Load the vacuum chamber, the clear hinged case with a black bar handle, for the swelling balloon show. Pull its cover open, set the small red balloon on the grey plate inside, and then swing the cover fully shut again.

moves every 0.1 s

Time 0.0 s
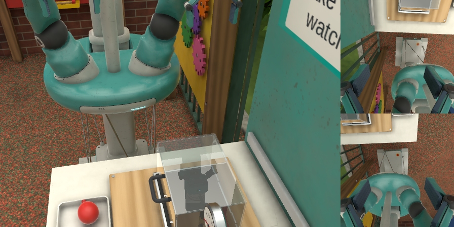C538 R446569429500600500402500480096e406544479 L526580441500600500402500480096e522543510

R500499501 L500499501
R499503498 L497501497500500499500
R497509494499499499500 L493503490499500498500
R493518488498497498500 L488508481498501496500
R491526483498496498500 L483513474497501494500
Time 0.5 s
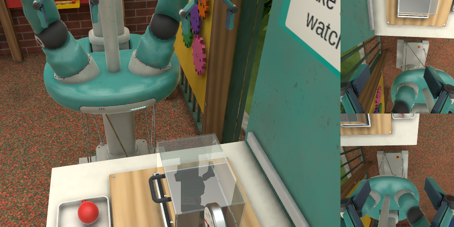C538 R444576425502600499403501477096e403543479 L522583435505600498402504481096e520544507

R490533479498495498500 L478518469496501493500
R489537477498494497500 L476522465495502492486
R488538476497494497500 L474526463495502492500
R488538476497495497500 L473528464495502492471
R488538476497495497500 L474529465494502491500
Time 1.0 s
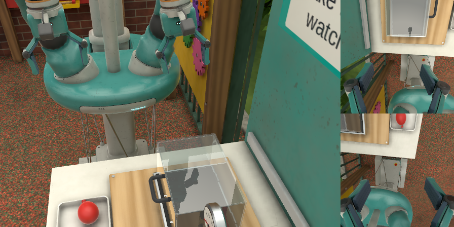C538 R438597412507600495406505467096e396545476 L508597416520597490403518483078e512548494

R488538476497494497500 L475531466494501491467
R488538476497494497500 L475532467494501492500
R489538476497495496500 L475533468495502492479
R489538476496495496500 L477535469495502491500
R488538476496495497500 L478536469494502491477
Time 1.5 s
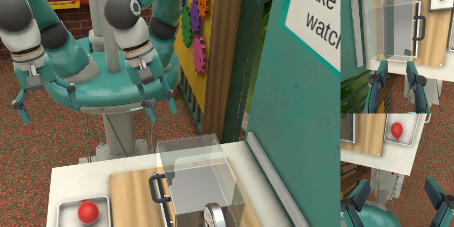C538 R432619399515598491410509457096e392549469 L495617398535591480407532483034e500556479

R488537477497495498500 L479537470494502492500
R489536478497494498500 L481538471495502492500
R491532480497495497500 L484538473495502492500
R492526483498496497500 L488537475495501492500
R493519488 L493533480496501493500
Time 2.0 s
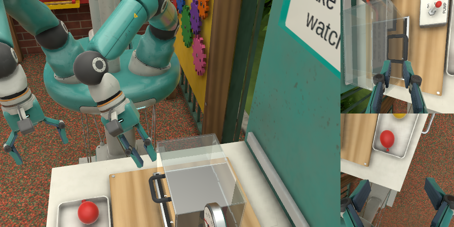C538 R426637387520597489415512448096e390557459 L486638383548583471412545483023e487572465

R496513492498498499500 L499528484497501495500
R498507496 L503520489
R499501499 L505514494
L505507498499500500500
L502502499
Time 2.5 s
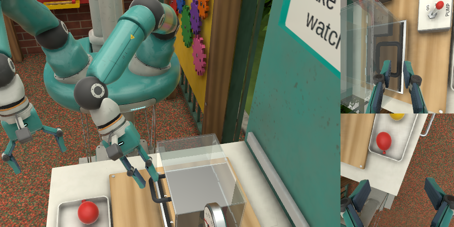C538 R425641385521597488416511447096e390559456 L487647378550581469414547482023e485581460

hold
L500498501
hold
hold
R500498501
R500497501 L499497501
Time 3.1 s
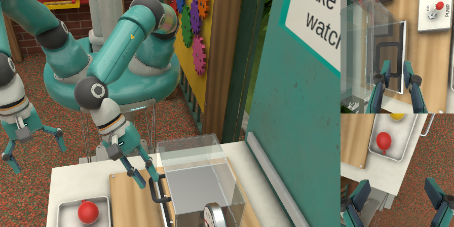C538 R425640385521597488416511447096e390559456 L487647378550581469414547482023e485581460

R500497502
L500497501
hold
hold
L501503499
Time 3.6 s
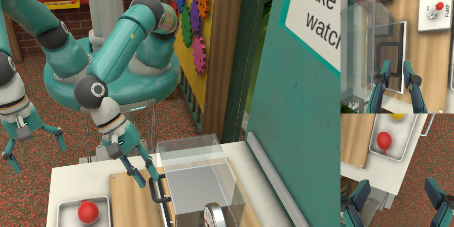C538 R426640386521597487416511447096e390559457 L487647378550581469414547482023e485581460

L502507497
L505510495
L507511495
L506509497
L503505498500501500477
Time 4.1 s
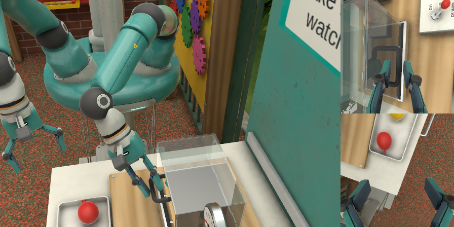C538 R426640386521597488416511447096e390559457 L490653375550581469414547482023e486585458

L502502499
hold
hold
L501499501
L501499501500500500500
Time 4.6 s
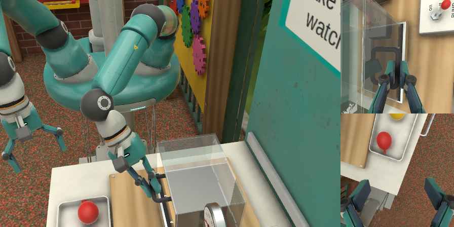C538 R425640386521597487416511447096e390559457 L490653375550581469414547482009e486585458

hold
hold
hold
R506500498 L503494501500501501500
R512502495500500500493 L506487502500501502500
R520505492 L511478503500501503500
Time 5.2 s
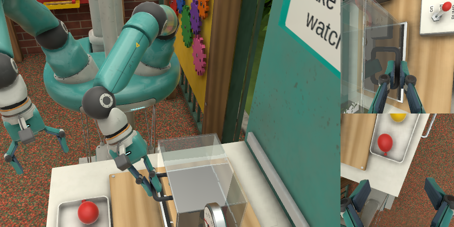C538 R428641384521597488416511447096e391560455 L491651375548582469413545481009e487584458

R525507490500500500483 L516472504499501504500
R530512488 L523466505499502505500
R532517487500500500486 L530462507499502506500
R528522488 L536462508498501506500
R522523491 L540465509498501506500
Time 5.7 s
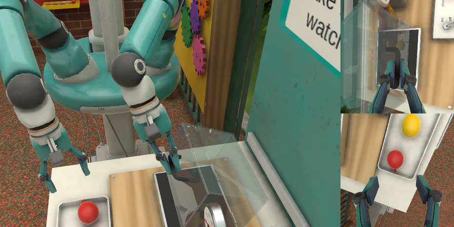C538 R443650377521597488416512447071e403570446 L504634378538586467408533481009e500570466

R515521494 L544469510498501507500
R510519496 L547474510498501507500
R505514498 L549479510498501507500
R502510500 L549484510498501507500
R500505500 L547490510498500506500
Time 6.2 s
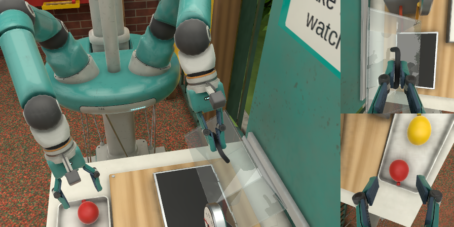C538 R448660375521597488416512447071e407577442 L529623383524590464404518480009e517563476

R500501501 L543494509498500506500
L536497507498501505500
L529499506498501503500
L521499504498500501500
L514499503498500501500
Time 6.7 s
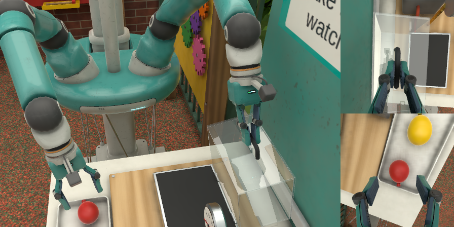C538 R448660375521597488416512447071e407577442 L547623387515591462402507480009e527563480

L508498502
hold
hold
hold
R500504500
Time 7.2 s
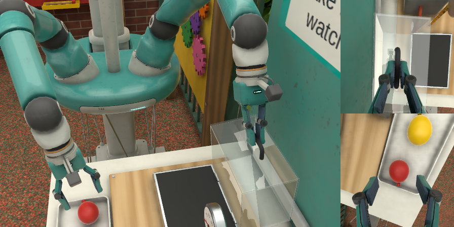C538 R448660375521597488416512447071e407577442 L549623387513591462402506480009e528564480

R501510500
R501517500
R501520499
R502521499
R502517499
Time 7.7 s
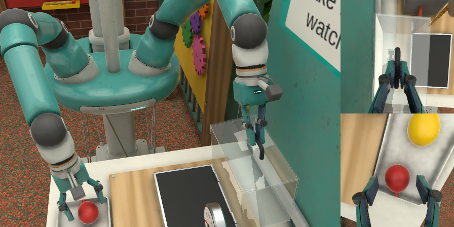C538 R449671374521597488416512447071e408582439 L549623387514591462402506480009e528564480

R502513500
R501508500499500500478
R500504501
hold
R500499501
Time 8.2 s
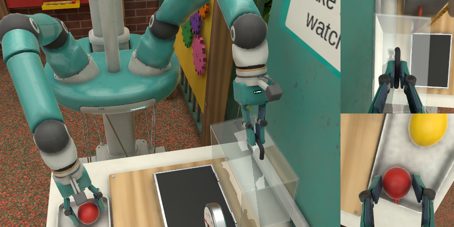C538 R450675374521597488416511447051e408585438 L549623387514591462402506480009e528564480

hold
R500499501500500500496
hold
hold
R500499501500500500496
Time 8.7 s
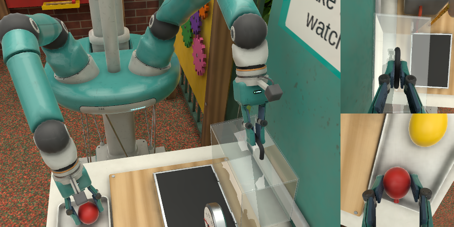C538 R450675374521597488416511447049e408585438 L549623387514591462402506480009e528564480

R500499501500500500509
R500499501500500500490
hold
R500498501500500500509
R500493501
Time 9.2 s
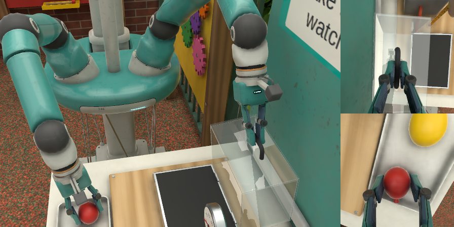C538 R450675374521597488416511447048e408585438 L549623387514591462402506480009e528564480

R501487501
R502479501
R504474501
R506473501
R508476501
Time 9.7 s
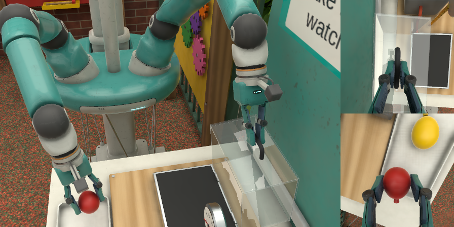C538 R452663374521597488416511447049e409580441 L549623387514591462402506480009e528564480

R509481501
R508486502
R505492502
R501496501
hold
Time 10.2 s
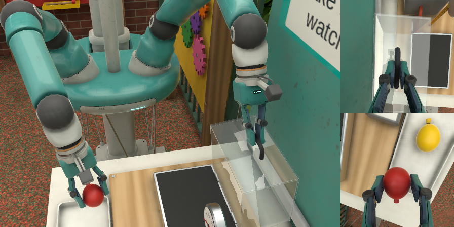C538 R455658374521597488416511447049e411578442 L549623387514591462402506480009e528564480

hold
R500499501
hold
R505497501499500499500
R514494502498499498500
R526491503496498497500
R536491504493497496500
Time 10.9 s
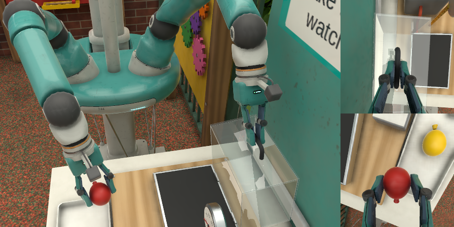C538 R461657375524596485417512445049e413577443 L549623387514591462402506480009e528564480

R544493505492497494500
R550495506492497493500
R552497506491496493500
R553499506491496493500
R552502506491496493500
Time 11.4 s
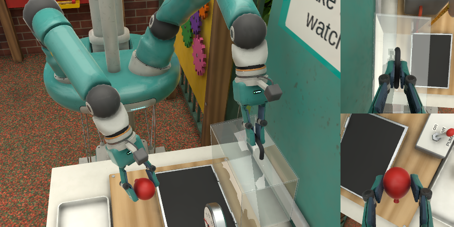C538 R488656377536589472422512438049e425578446 L549623387514591462402507480009e528564480

R550505506491496493500 L500496500
R546507505492496494500
R540509505493497494500
R532511504494498495500
R524513503
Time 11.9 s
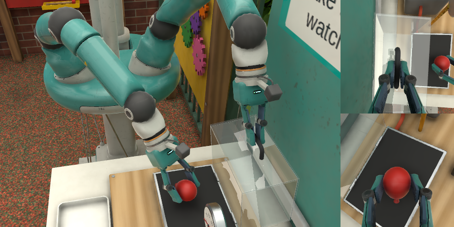C538 R512661380547580463428511432049e437585447 L549623387514591462402507480009e528564480

R516512503
R508509502
R503505501500500500516
R501502501
hold
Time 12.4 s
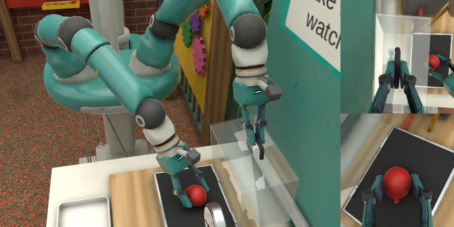C538 R517666380547580463428511432050e441590447 L549623387514591462402507480009e528564480

R500499501
hold
hold
hold
hold
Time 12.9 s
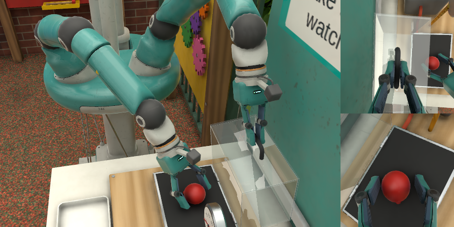C538 R517666381547580463428511432066e441590447 L549623387514591462402507480009e528564480

R496492503
R492483505
R485474508
R477471510 L499496500
R466471511 L492494498500500498500
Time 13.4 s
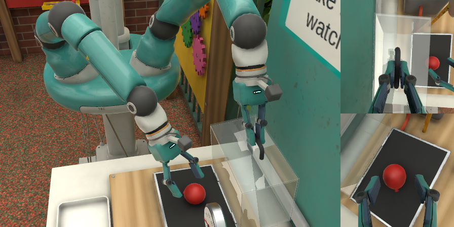C538 R510657384547580462428511432066e435579449 L549623387514591462402507480009e528564480

R458473512 L483493497500500496500
R452477512 L470493494500501495500
R448483511 L460494492500501495500
R447487510 L452499490501500494500
R447489509 L447504489502500493500
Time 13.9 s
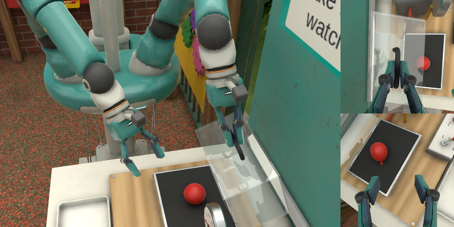C538 R484646390547580462428511432066e414562455 L533622384524590463404518480009e519562477

R447491508 L446512489502501492500
R447493508 L448518490502501492500
R448493507 L450525490502501493500
R450494507 L453530491502501493500
R456495506 L459533492503502493500
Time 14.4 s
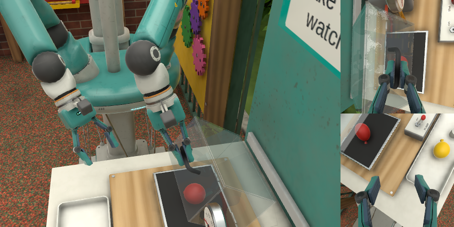C538 R456642394547580462428511432066e394553463 L506632378539585466408534480009e501569467

R463496505 L465535493503502494500
R472496503 L472533495503501495500
R480497502 L478531496503501496500
R489499502 L484527497502502497500
L488522498502502498500
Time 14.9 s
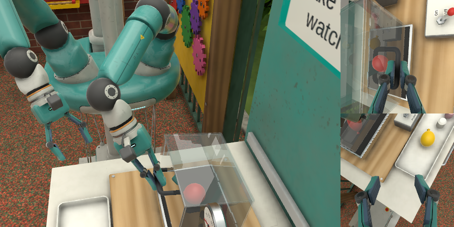C538 R442641396547580463428511432066e386551468 L493649376549581468413545481009e488582459

L492516499502501499500
L494512499502501499514
L496507500
hold
L500501502
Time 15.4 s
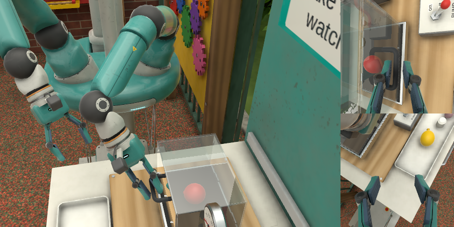C538 R442641396547580463428511432066e386551468 L490654375551580468414548482023e486586458

hold
L500499501
hold
hold
hold
L496490504
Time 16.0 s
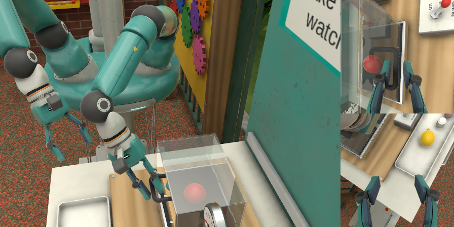C538 R442641396547580463428511432066e386551468 L490654375551580469414548483023e486586457

L492481507500500501500
L488471509
L486464510500500500505
L488457508
L491452505500500500519
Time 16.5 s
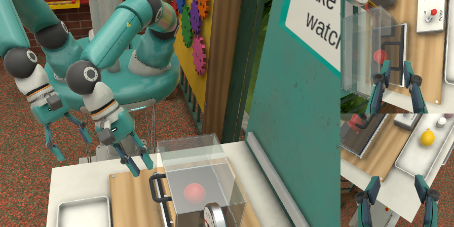C538 R442641396547580463428511432066e386551468 L484636379550581468413547483028e484577462

L495454503
L498462502500500500518
L499470501
L500478501
L500488501
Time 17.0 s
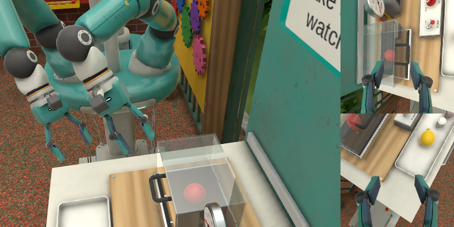C538 R442641396547580463428511432066e386551468 L483619380550581468413547483050e482574465

hold
hold
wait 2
L500499500
hold
hold
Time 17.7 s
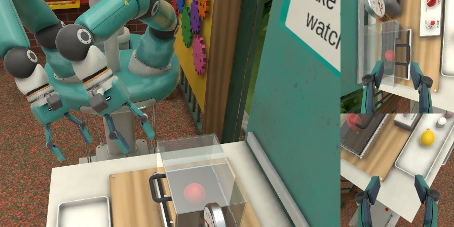C538 R442641396547580463428511432066e386551468 L483619380550581468413547483050e481574465

hold
L500499501
hold
hold
hold
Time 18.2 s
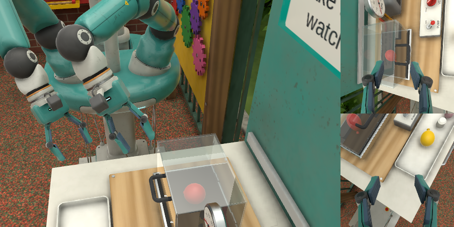C538 R442641396547580463428511432066e386551468 L483619380550581468413547483050e481574465

hold
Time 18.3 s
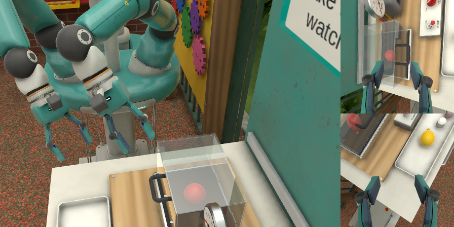C538 R442641396547580463428511432066e386551468 L483619380550581468413547483050e481574465

hold
hold
hold
hold
hold
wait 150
done
